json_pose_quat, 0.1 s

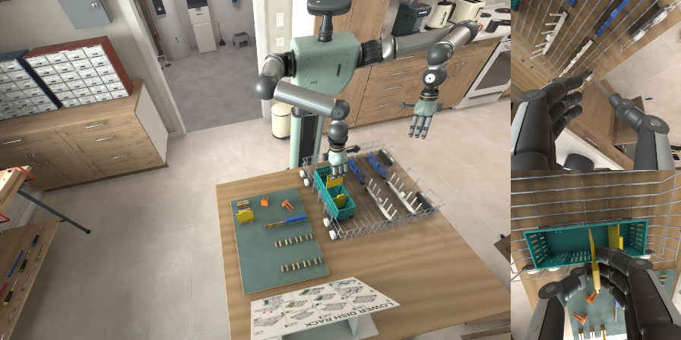R 580 -41 209, 10 10 -99, 98 15 11, 0, tips 0 -10 145, 23 6 146, 0 6 146, -23 7 147. L 471 343 300, 28 1 -96, -73 64 -21, 35, tips 0 27 145, 23 -26 146, 0 -26 146, -23 -26 147. Base. Camera 1220 -365 1014, -66 -3 -75, 6 99 -10
{"right": {"position": [0.580, -0.041, 0.209], "rotation": [0.005, 0.648, 0.759, 0.070], "gripper": 0.000, "thumb": [0.000, -0.010, 0.145], "index": [0.023, 0.006, 0.146], "middle": [0.000, 0.006, 0.146], "ring": [-0.023, 0.007, 0.147]}, "left": {"position": [0.471, 0.343, 0.300], "rotation": [0.131, -0.418, 0.897, -0.058], "gripper": 0.035, "thumb": [0.000, 0.027, 0.145], "index": [0.023, -0.026, 0.146], "middle": [0.000, -0.026, 0.146], "ring": [-0.023, -0.026, 0.147]}, "base": [0.000, 0.000, 0.000]}

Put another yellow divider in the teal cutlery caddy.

{"right": {"position": [0.579, -0.039, 0.206], "rotation": [0.032, 0.647, 0.761, 0.047], "thumb": [0.000, -0.001, 0.141], "index": [0.023, 0.004, 0.144], "middle": [0.000, -0.002, 0.142], "ring": [-0.023, 0.003, 0.146]}, "left": {"rotation": [0.132, -0.418, 0.897, -0.057], "gripper": 0.036, "thumb": [0.000, 0.028, 0.145]}}
